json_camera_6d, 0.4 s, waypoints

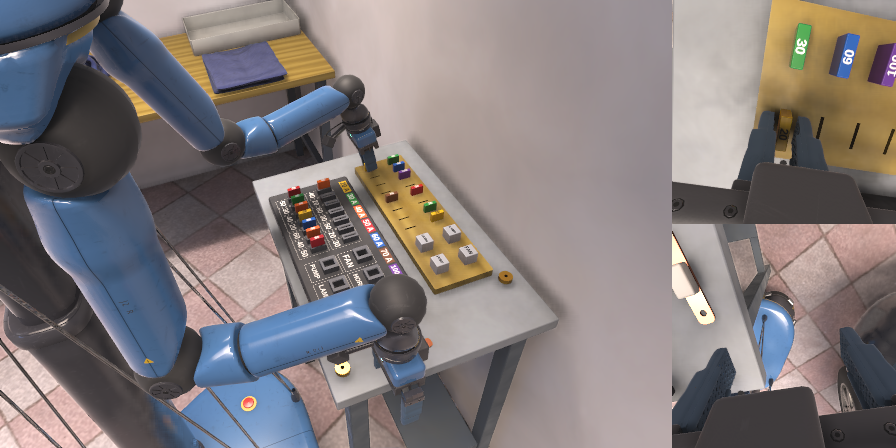R 97 265 788, 7 72 69, 34 63 -70, 94. L 88 -160 1276, 26 65 72, 34 63 -70, 18. Base. Camera 806, -7 -72 -69
{"right": {"position": [0.097, 0.265, 0.788], "rotation": [0.937, -0.283, 0.202, 0.341, 0.628, -0.700], "gripper": 0.094}, "left": {"position": [0.088, -0.160, 1.276], "rotation": [0.904, -0.423, 0.053, 0.337, 0.633, -0.697], "gripper": 0.018}, "base": [0.000, 0.000, 0.000]}

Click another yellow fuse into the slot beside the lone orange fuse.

{"right": {"position": [0.097, 0.265, 0.788], "rotation": [0.937, -0.284, 0.202, 0.341, 0.628, -0.700], "gripper": 0.094}, "left": {"position": [0.088, -0.159, 1.277], "rotation": [0.904, -0.424, 0.055, 0.338, 0.629, -0.700], "gripper": 0.000}, "base": [0.000, 0.000, 0.000]}
